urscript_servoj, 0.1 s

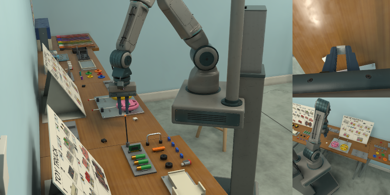R joints -18 29 32 122 -25 35 -42, 358 292 69, 0 1 -100, 94 33 0, 17. Torso joints 471. Base. Camera -95 1601 674, 24 -90 -37, -97 -25 -3
servoj([-0.3085, 0.5040, 0.5508, 2.1357, -0.4418, 0.6062, -0.7396])
rq_move(216)
set_torso([0.471])
set_base([0.000, 0.000, 0.0000])

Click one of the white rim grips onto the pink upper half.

servoj([-0.1634, 0.4531, 0.5786, 2.2351, -0.4518, 0.5682, -0.9059])
rq_move(238)
set_base([0.000, 0.000, 0.0001])
